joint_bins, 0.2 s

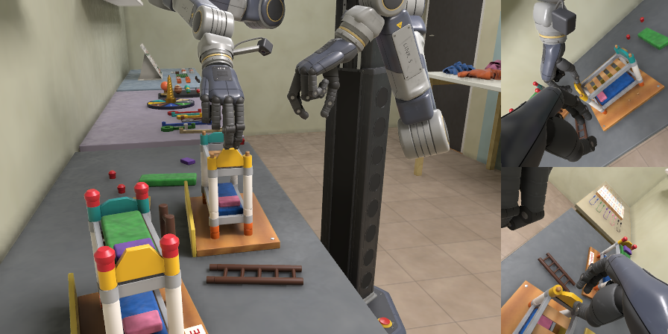R joints 3 98 -109 76 89 -37 17, 512 139 217, 5 1 -100, 50 87 3, 19, tips 15 30 124, 24 63 125, 6 64 126, -10 40 66, -21 39 59. L joints 57 33 -37 130 57 -115 -12, 364 220 262, 0 0 -100, -81 59 0, 25, tips 15 -27 124, 23 -67 126, 7 -67 125, -10 -40 66, -21 -39 59. Torso joints 579. Base. Camera 1021 748 426, -64 -70 -32, -73 68 -1

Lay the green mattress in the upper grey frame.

128 129 128 128 129 128 128 51 128 128 128 128 128 128 128 128 128 128 128 128 128 128 128 128 128 128 128 128 128 128 67 128 128 128 128 128 128 128 128 128 128 128 128 128 128 128 128 128 128 128
